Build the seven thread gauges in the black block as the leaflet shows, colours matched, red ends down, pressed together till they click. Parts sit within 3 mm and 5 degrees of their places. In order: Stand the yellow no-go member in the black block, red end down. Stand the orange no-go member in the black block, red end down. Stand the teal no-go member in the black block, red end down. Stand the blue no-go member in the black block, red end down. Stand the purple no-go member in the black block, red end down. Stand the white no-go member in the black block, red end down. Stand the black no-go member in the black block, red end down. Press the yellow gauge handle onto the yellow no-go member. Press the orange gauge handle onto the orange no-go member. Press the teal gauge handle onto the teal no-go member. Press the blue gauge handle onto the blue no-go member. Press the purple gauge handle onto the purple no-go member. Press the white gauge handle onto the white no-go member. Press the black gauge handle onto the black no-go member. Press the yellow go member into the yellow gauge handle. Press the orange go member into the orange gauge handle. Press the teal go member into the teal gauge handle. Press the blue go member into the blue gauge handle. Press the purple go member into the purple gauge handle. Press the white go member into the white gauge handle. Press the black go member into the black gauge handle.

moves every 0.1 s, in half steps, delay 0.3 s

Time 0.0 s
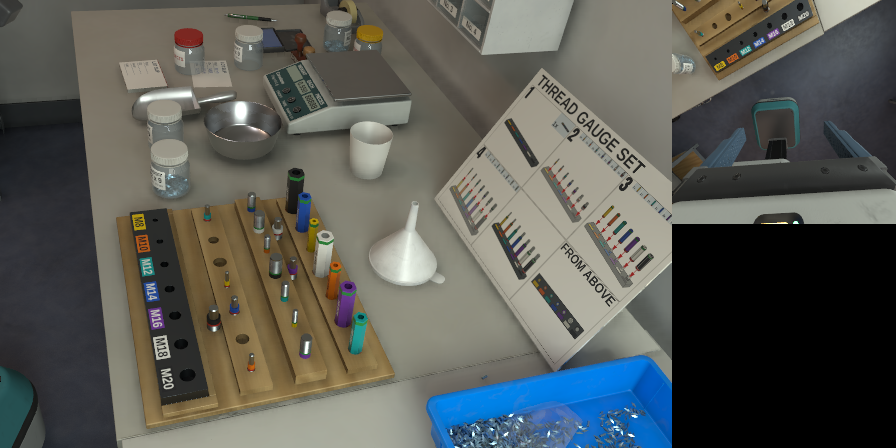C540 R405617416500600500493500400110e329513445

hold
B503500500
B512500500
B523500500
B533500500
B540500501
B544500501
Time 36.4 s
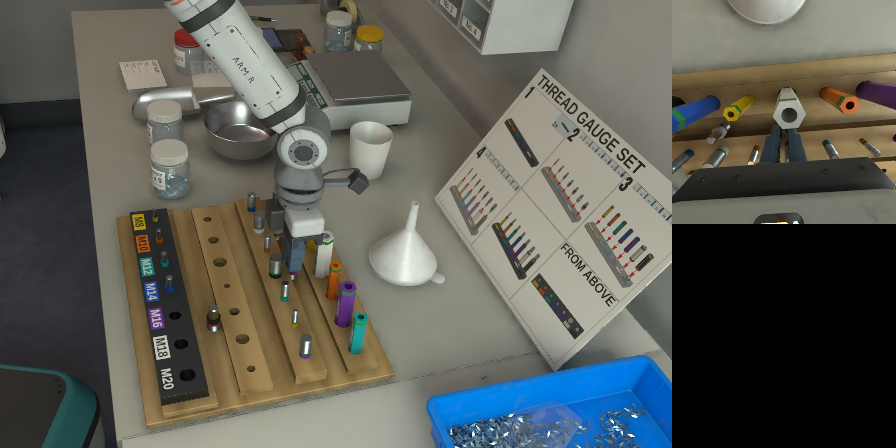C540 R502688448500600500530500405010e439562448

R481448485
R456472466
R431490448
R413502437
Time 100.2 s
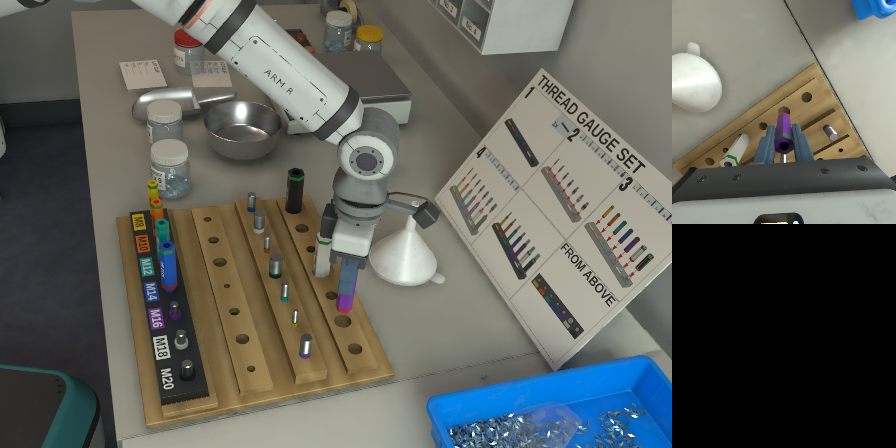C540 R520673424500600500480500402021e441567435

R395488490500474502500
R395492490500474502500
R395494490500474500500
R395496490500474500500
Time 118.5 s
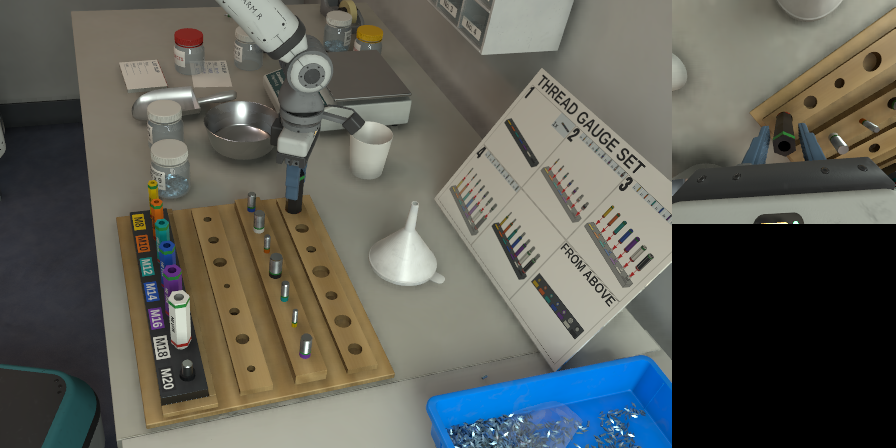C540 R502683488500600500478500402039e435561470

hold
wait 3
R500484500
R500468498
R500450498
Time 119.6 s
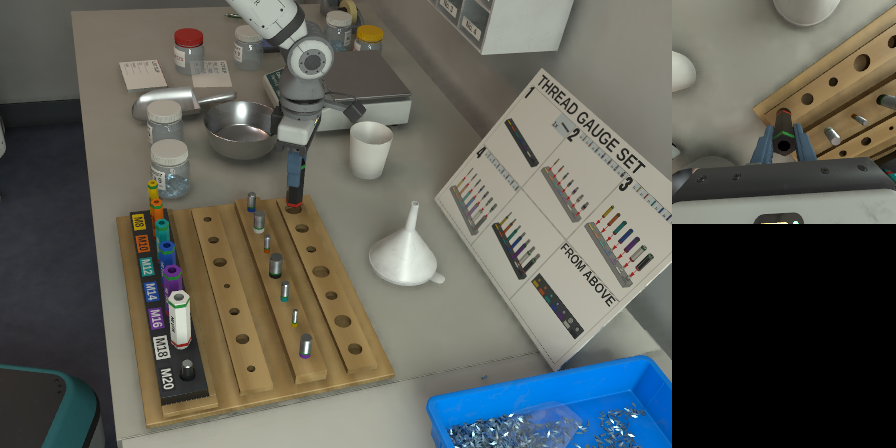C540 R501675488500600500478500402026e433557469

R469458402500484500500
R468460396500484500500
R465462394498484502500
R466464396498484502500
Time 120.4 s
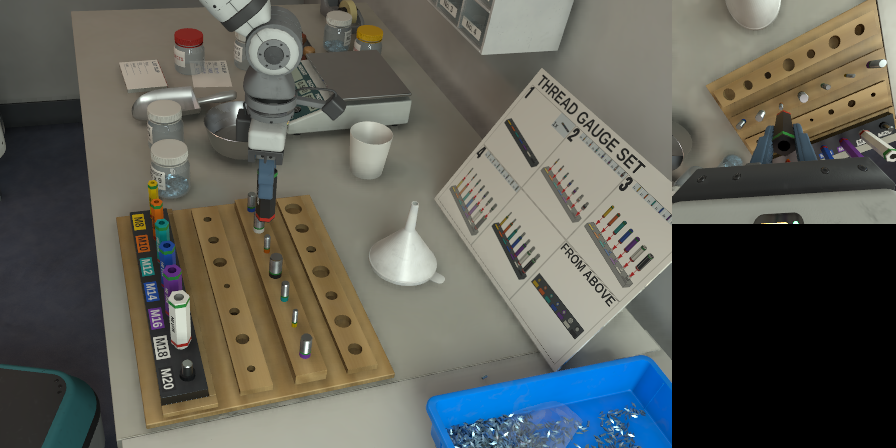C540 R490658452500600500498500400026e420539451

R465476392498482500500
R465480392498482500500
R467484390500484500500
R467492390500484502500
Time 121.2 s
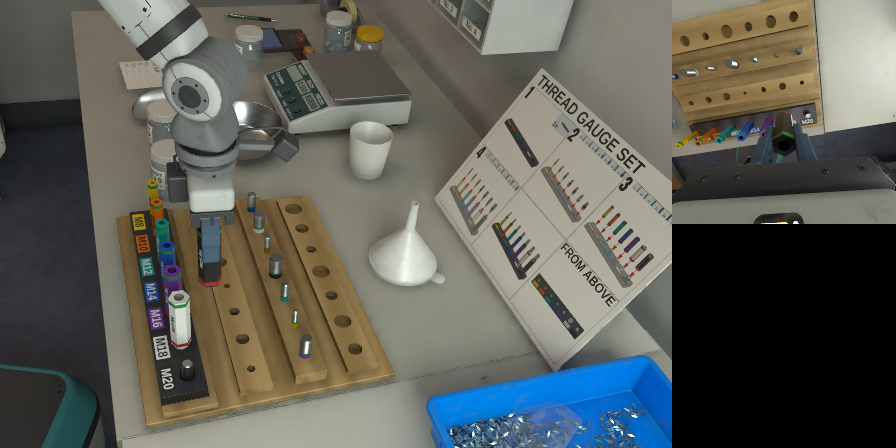C540 R475650406500600501523501403026e408531430

R495580483
R498570498
R500546502500498498500
R500520500
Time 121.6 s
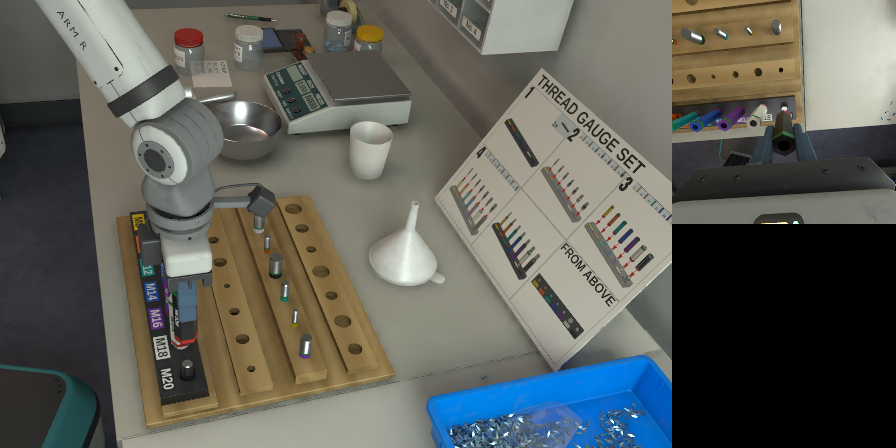C540 R470661393499600500530500405026e410535421

hold
hold
hold
hold
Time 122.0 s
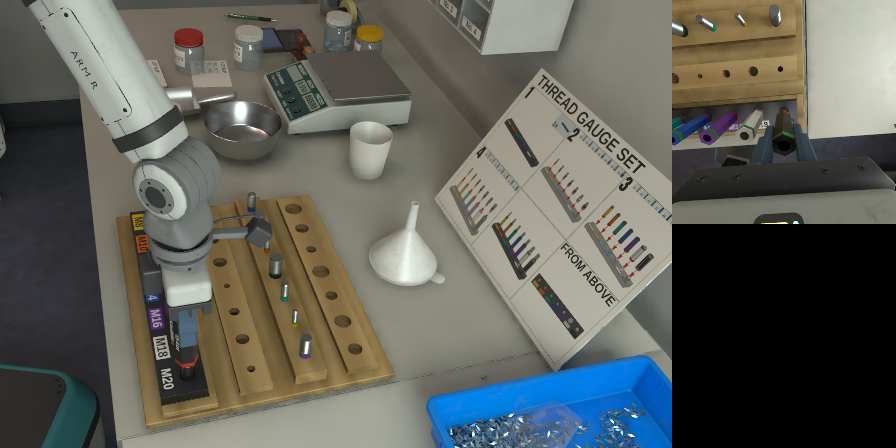C540 R470669393500600500531500405026e415540418

hold
R500502502
R500504502
R500506500
R500508500
R500510500
R500512500
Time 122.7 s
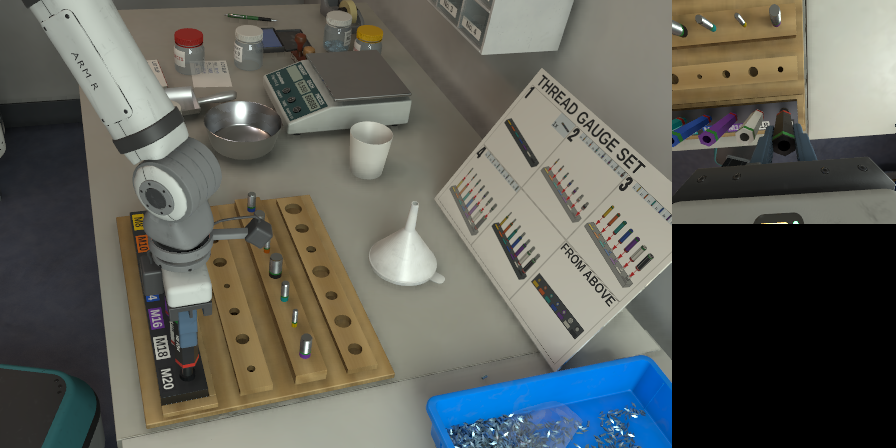C540 R470670393500600500531500405026e415540418

R500512500
R500512500
R500510500
R500510500
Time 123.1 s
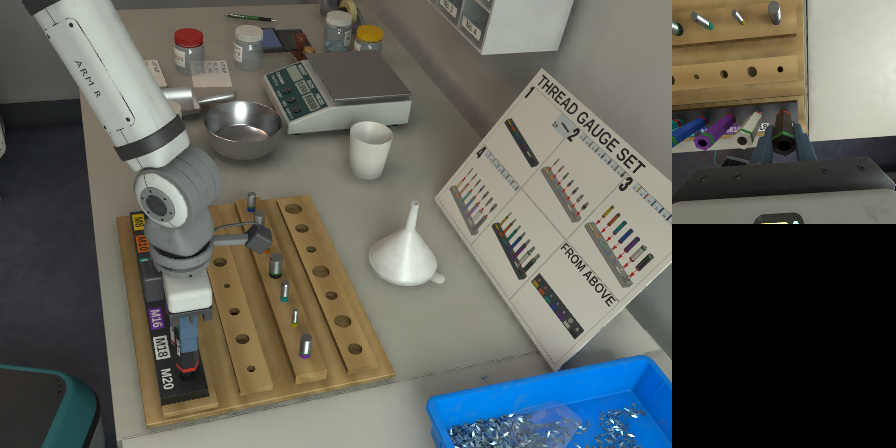C540 R470672393500600500531500405026e417541418

R500510500
R500510500
R500510500
R500514500
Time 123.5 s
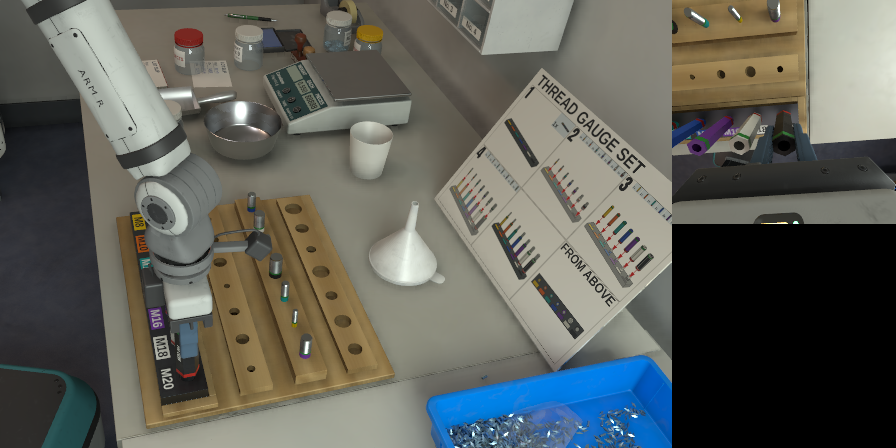C540 R470675393500600500531500405026e418543417

R500518500
R502500500
R500498500
hold
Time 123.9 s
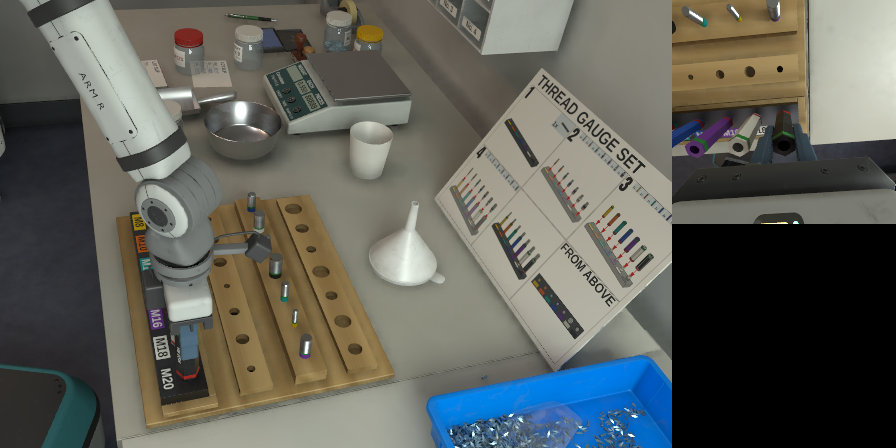C540 R470675393500600500531500405026e419543417

hold
hold
hold
R500500500500500500510
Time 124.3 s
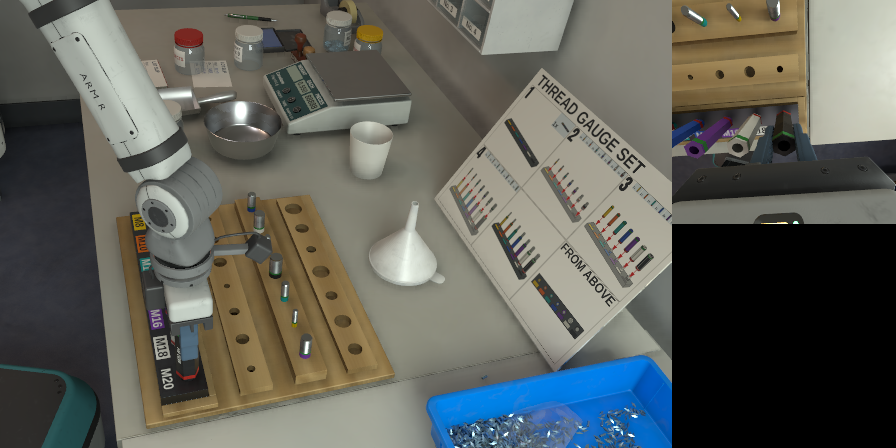C540 R470676393500600500531500405026e418543417

hold
hold
hold
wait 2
R498484500
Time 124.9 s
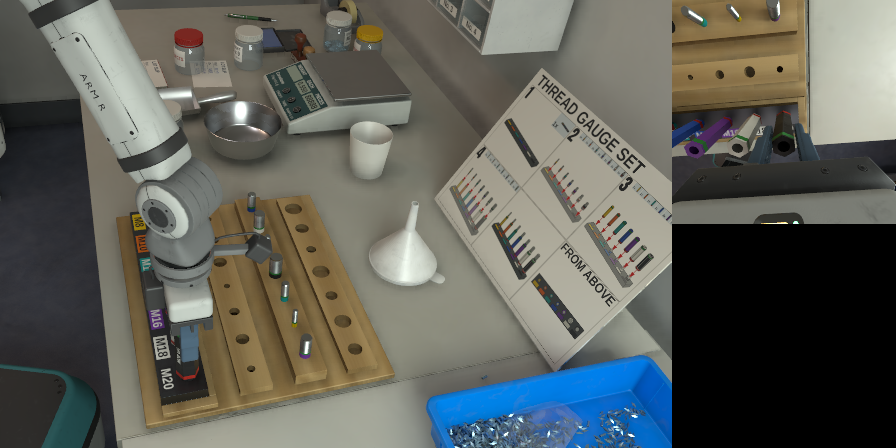C540 R470676393500600500531500405034e419543417

R498466500
R498446500
R504438501500502500497
R523458517
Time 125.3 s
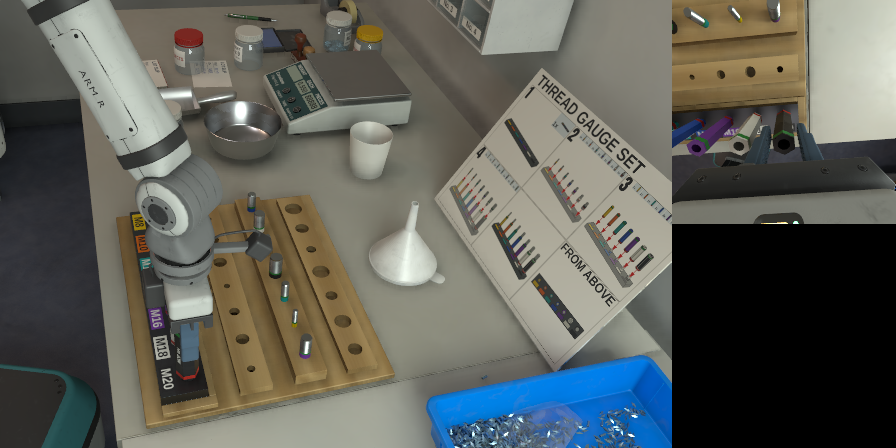C540 R470674393500600500531500405036e418543417

R544486534
R566514550500498500497
R582526560500500500493
R587536567
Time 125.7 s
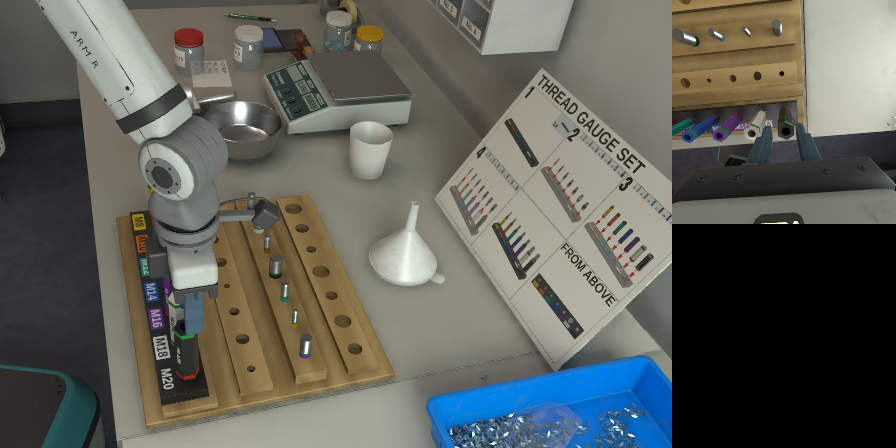C540 R473664395500600500530500405033e414538420

R587540567500500500497
R582544562
R571544554
R550540537
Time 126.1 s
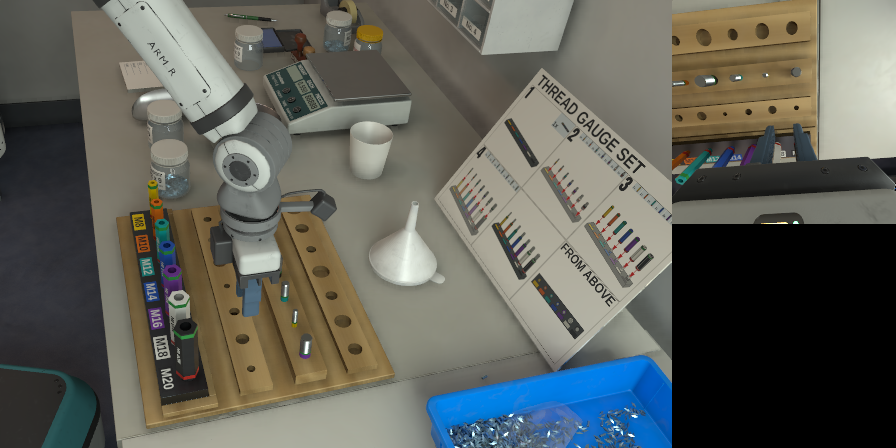C540 R490670408500600500530500405023e424545426

R527530520
R511516508
hold
hold
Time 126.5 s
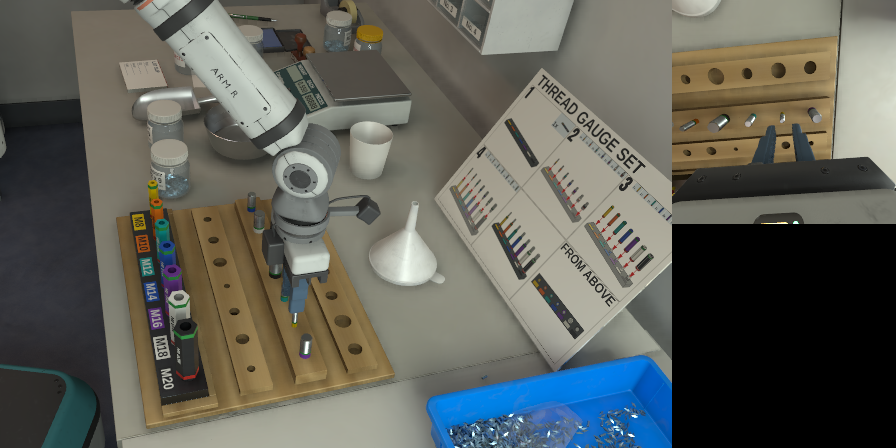C540 R503678417499600500530500405023e435557431

hold
hold
R498506498
R498514498
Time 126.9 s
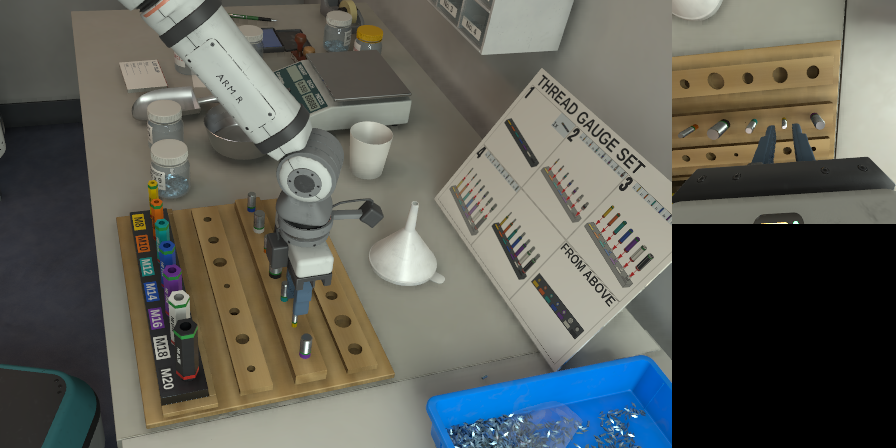C540 R504680418500600500530500405023e436559432

R498528500
R500534500
R500532500
R500520500
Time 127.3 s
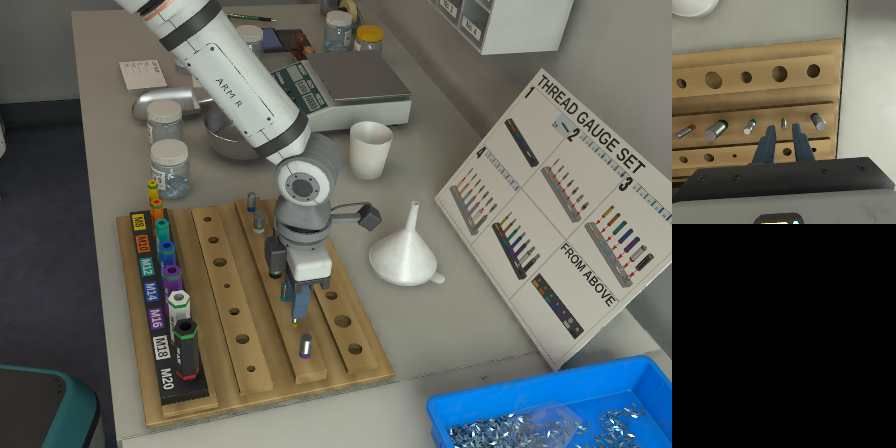C540 R504682418500600500530500405023e436560431

R500510500
hold
hold
R498498500500500500477
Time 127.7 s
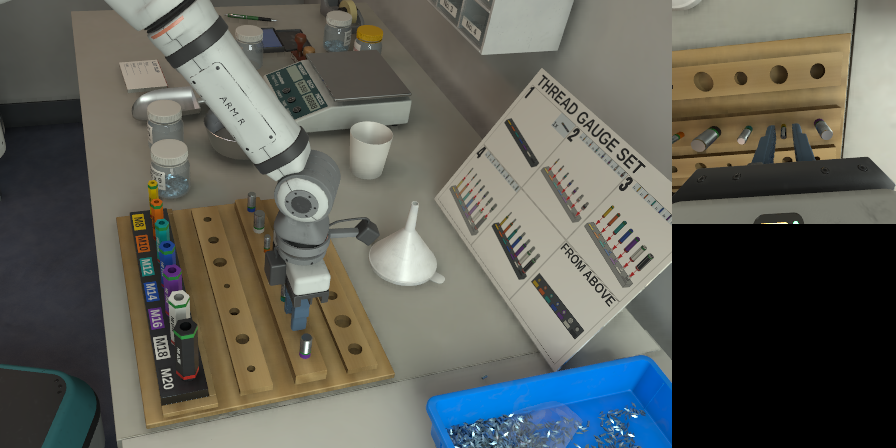C540 R504687418500600500530500405023e439564431

hold
hold
R500500500
hold
hold
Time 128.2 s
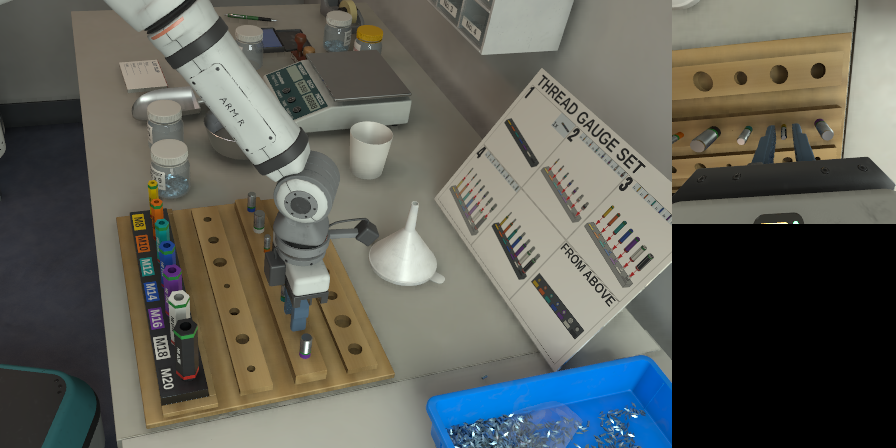C540 R504688418500600500530500405019e439564431

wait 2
R500486500
R500470500
R500448500
R496436503
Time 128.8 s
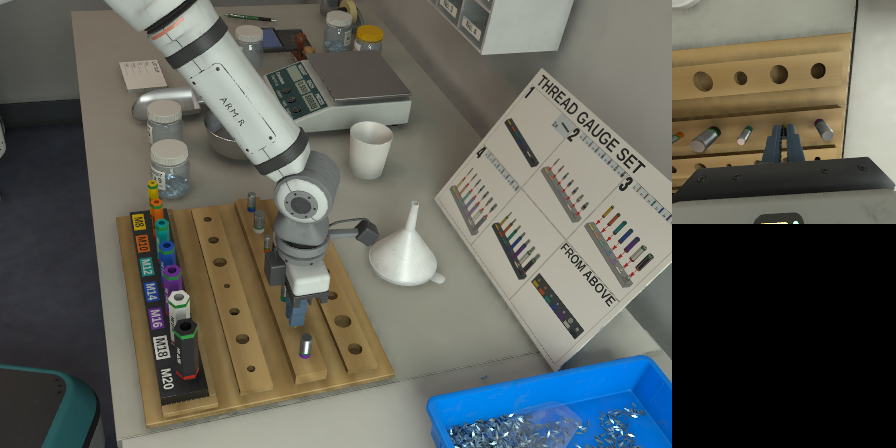C540 R504688418500600500530500405007e439564431

R482444515
R462460532
R439470552
R425472566
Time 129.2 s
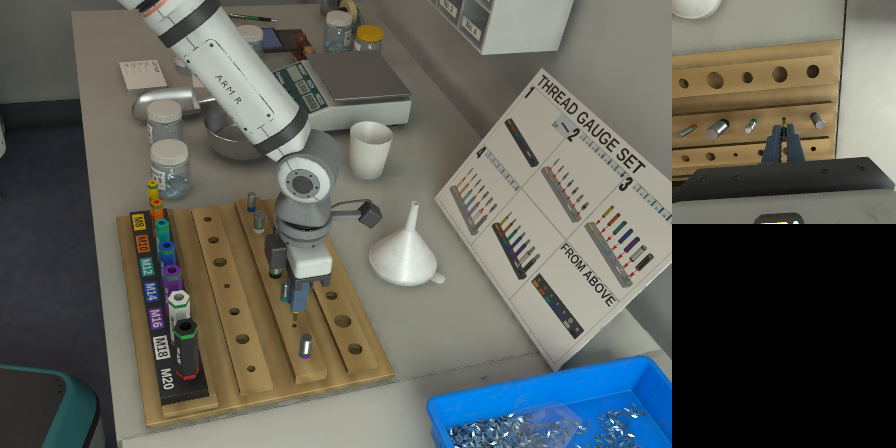C540 R504678418500600500530500405007e435558432

R416474574
R416476574
R416478572
R416478572
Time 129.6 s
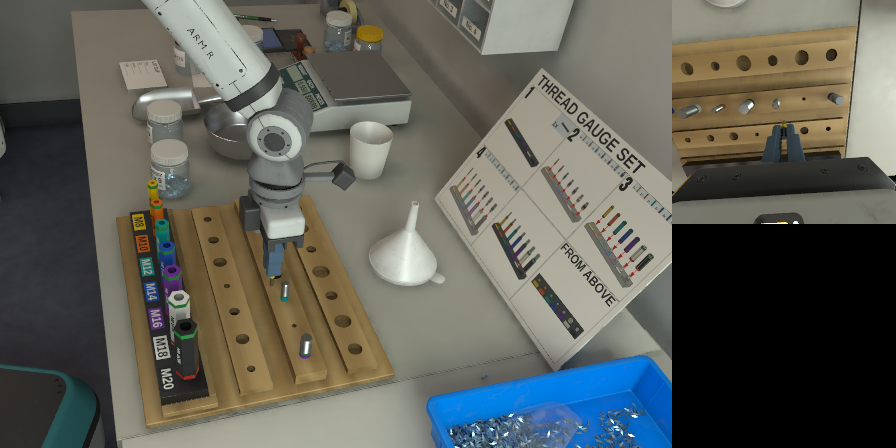C540 R493671428500600500530499405007e427546437

R414480574
R414480574
R414482574
R416482574
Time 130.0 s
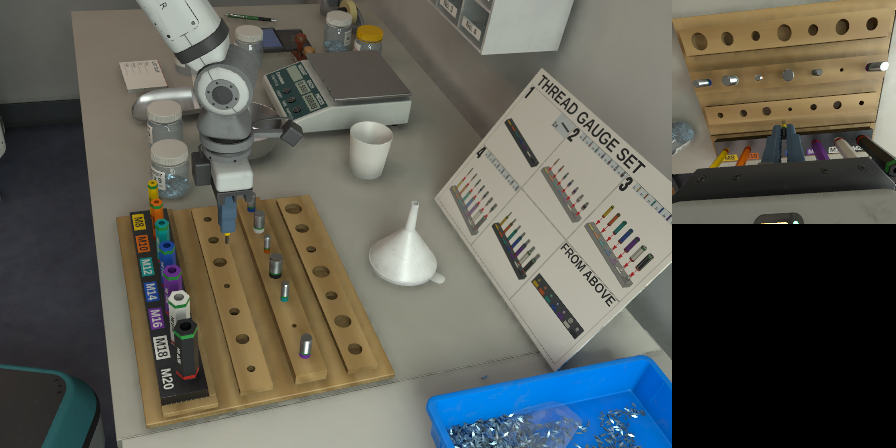C540 R475666443500600500530499405007e416535446

R422486569
R429490562
R447496547
R466500530
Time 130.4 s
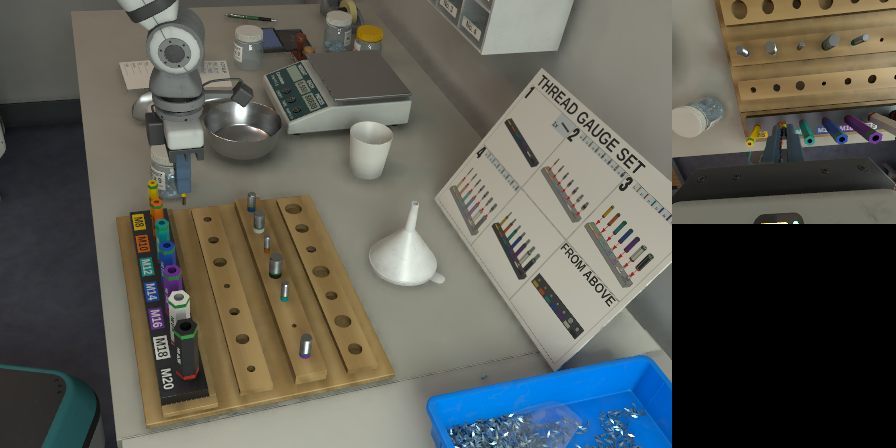C540 R457663459500600499530499405007e404527453

R486502514
hold
R500500500
hold
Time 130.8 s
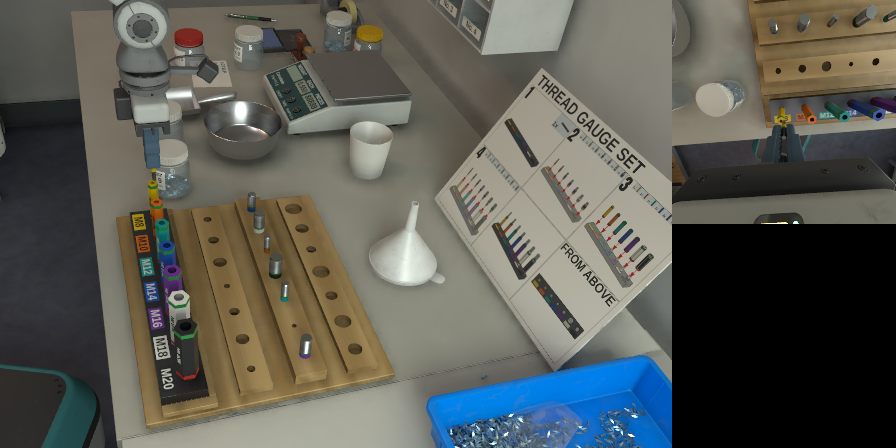C540 R446661469500600500530500405007e397524458

hold
R500500500
R500504500
R500508500
R500510500
R500512500
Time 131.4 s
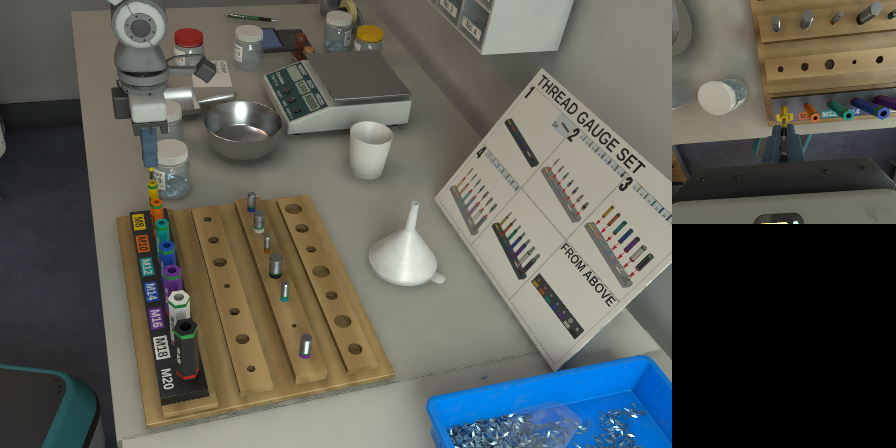C540 R445662470500600500530500405007e397524458

R500512500
R500512500
R500510500
R500510500
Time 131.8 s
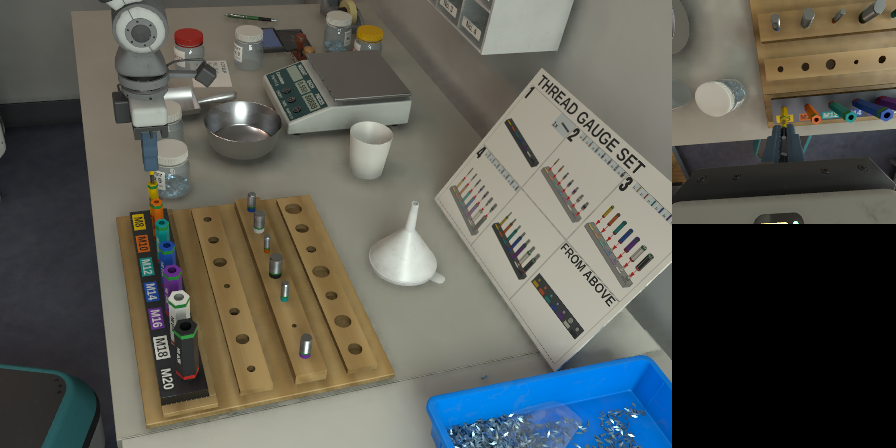C540 R445664470500600500530500405007e399525459

R500512500
R500512500
R500512500
R500510500
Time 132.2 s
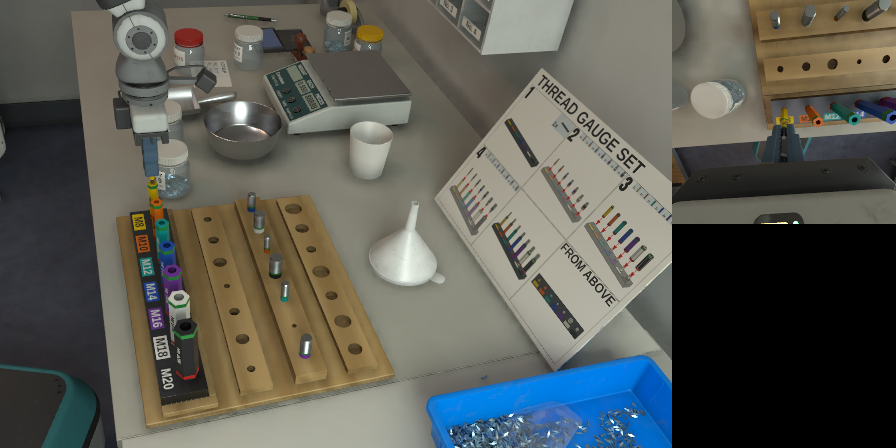C540 R445666470500600500530500405007e401526459

R500516498
R500518498
hold
R498512500
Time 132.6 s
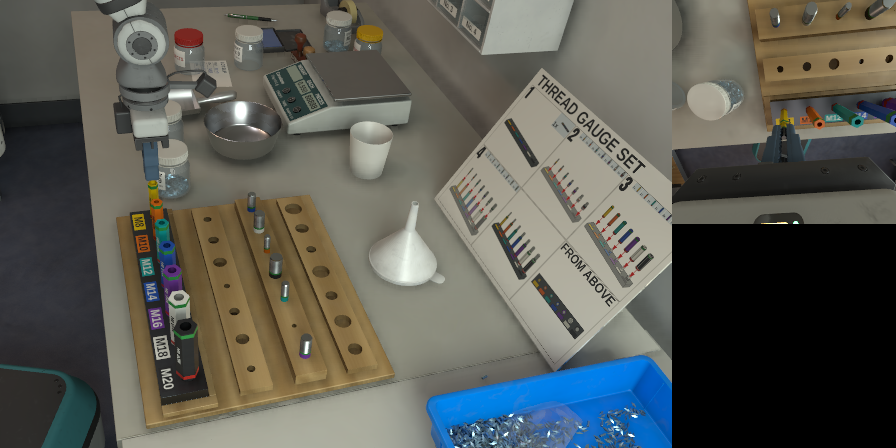C540 R445668470500600500530500405007e403527460

R498512500
hold
R498510500
R498504500
R498500498500500500517
